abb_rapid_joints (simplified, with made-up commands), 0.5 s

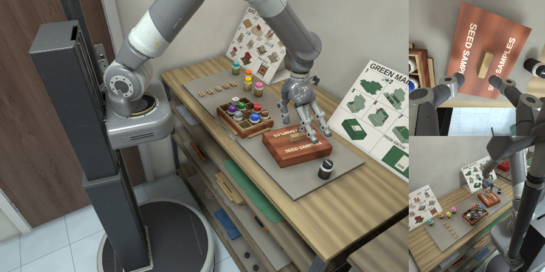R joints 25 35 22 106 -39 49 74, 594 -92 981, 2 -9 -100, 27 -96 9, 43, tips 0 -34 176, 30 125 157, 0 32 178, -30 123 159. Torso joints 836. Base. Camera 81 -791 1633, 19 73 -65, 96 -27 -3
MoveAbsJ [24.9,34.6,21.9,105.9,-38.6,49.4,73.8], v10, fine, tool0;
g_MoveTo 42.6;
Set_thumb [0.0,-34.2,175.8];
Set_index [30.3,124.5,156.9];
Set_middle [0.0,31.7,178.0];
Set_ring [-30.3,122.6,158.9];
Set_torso [836.0];
Set_base [0.0,0.0,0.0];

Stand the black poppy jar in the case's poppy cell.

MoveAbsJ [40.5,41.3,28.1,96.0,-43.6,52.2,32.1], v300, fine, tool0;
g_MoveTo 43.1;
Set_thumb [0.0,-34.3,175.7];
Set_index [30.3,124.3,157.1];
Set_middle [0.0,31.9,177.9];
Set_ring [-30.3,125.1,156.5];
